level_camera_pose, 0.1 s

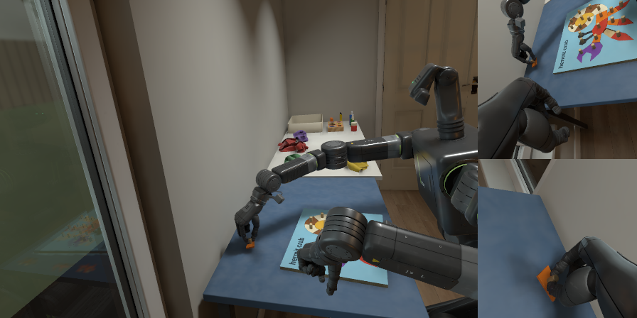R -29 596 912, 0 100 0, -91 0 -42, 0, tips 15 35 124, 18 56 126, 6 43 68, -10 40 60, -21 40 55. L 142 487 543, 0 100 0, 19 0 -98, 12, tips 15 -27 124, 16 -66 125, 7 -44 74, -10 -40 66, -22 -39 60. Base. Camera 639, -3 30 95, 99 11 0
R493649478500600500409500458000t500500500i500500500m500500500r500500500l500500500 L535622386500600500519500402012t500500500i500500500m500500500r500500500l500500500 B500500500

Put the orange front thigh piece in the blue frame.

R499644477499600500411499455000t501514495i501486494m500500497r500501497l500500499 Ll501500500
